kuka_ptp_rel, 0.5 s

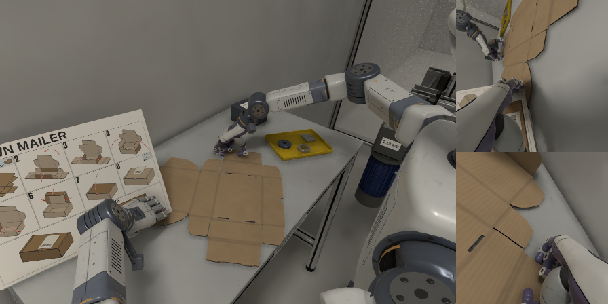R joints 89 53 -111 80 92 -40 1, 622 -326 0, -14 -8 -99, 89 43 -16, 29, tips 16 17 107, 16 77 107, 6 43 74, -10 41 66, -22 39 59. L joints 70 41 -84 80 107 -44 -85, 635 128 13, 45 -9 -89, 18 98 -1, 96, tips 15 36 106, 21 -129 107, 4 -130 108, -11 -132 103, -31 -125 83. Torso joints 689. Base. Camera 171 491 675, 41 -71 -57, -84 -54 7

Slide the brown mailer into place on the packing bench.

R: PTP_REL {A1 0.16, A2 0.34, A3 -0.20, A4 0.73, A5 -0.79, A6 -0.04, A7 1.67}
R: GRIP(28.3)
L: PTP_REL {A1 -0.01, A2 -0.34, A3 0.17, A4 -0.68, A5 0.22, A6 -0.25, A7 -0.41}
L: SET_ring({ring_x -2.0, ring_y 1.3, ring_z 1.6})
